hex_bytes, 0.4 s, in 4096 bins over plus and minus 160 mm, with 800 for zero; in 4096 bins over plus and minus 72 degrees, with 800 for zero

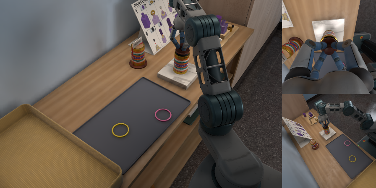R 184 659 1014, -1 100 0, 7 0 -100, 25, tips 0 -21 158, 22 0 158, 0 22 157, -21 0 158. Base. Camera 843, -1 69 72, 100 2 0

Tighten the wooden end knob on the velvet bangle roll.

800800800800800800C5E8006AC87B9C580D8CC8009B78BD63D80D8CE800800800
